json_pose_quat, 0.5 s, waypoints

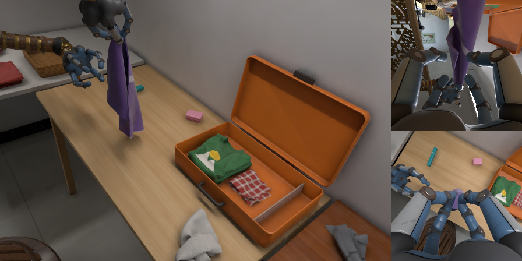R 667 24 474, 50 28 -82, -15 -90 -40, 7, tips 0 -14 175, 9 4 173, -2 12 175, -10 -5 173. L 636 205 259, 10 -99 -5, 70 11 -71, 61, tips 0 40 179, 40 0 179, 0 -40 179, -39 0 179. Base. Camera 241 -866 850, 53 59 -61, 78 -62 8
{"right": {"position": [0.667, 0.024, 0.474], "rotation": [0.181, -0.946, 0.126, -0.239], "gripper": 0.007, "thumb": [0.000, -0.014, 0.175], "index": [0.009, 0.004, 0.173], "middle": [-0.002, 0.012, 0.175], "ring": [-0.010, -0.005, 0.173]}, "left": {"position": [0.636, 0.205, 0.259], "rotation": [0.294, 0.244, 0.684, -0.622], "gripper": 0.061, "thumb": [0.000, 0.040, 0.179], "index": [0.040, 0.000, 0.179], "middle": [0.000, -0.040, 0.179], "ring": [-0.039, 0.000, 0.179]}, "base": [0.000, 0.000, 0.000]}

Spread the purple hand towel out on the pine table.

{"right": {"position": [0.662, 0.025, 0.474], "rotation": [0.198, -0.952, 0.065, -0.226], "gripper": 0.000, "thumb": [0.000, 0.001, 0.166], "index": [-0.011, 0.000, 0.159], "middle": [0.000, -0.012, 0.158], "ring": [0.010, 0.000, 0.158]}, "left": {"position": [0.651, 0.198, 0.255], "rotation": [0.271, 0.273, 0.666, -0.639], "thumb": [0.000, 0.040, 0.178], "index": [0.040, 0.000, 0.178], "middle": [0.000, -0.040, 0.178]}}
